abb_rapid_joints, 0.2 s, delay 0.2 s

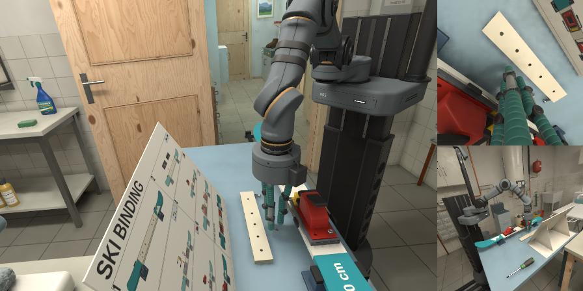R joints -8 -13 56 88 -11 43 -48, 611 167 34, -1 -1 -100, 84 -54 0, 21. Torso joints 844. Base. Camera 960 476 471, -49 -75 -45, -81 58 -7
MoveAbsJ [-7.7,-12.6,55.6,87.6,-11.5,43.3,-48.1], vmax, fine, tool0;
g_MoveTo 20.5;
Set_torso [844.3];
Set_base [0.0,0.0,0.0];

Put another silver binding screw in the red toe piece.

MoveAbsJ [-7.2,-12.7,57.9,87.7,-9.9,40.5,-48.4], vmax, fine, tool0;
Set_base [-0.1,-0.1,0.0];
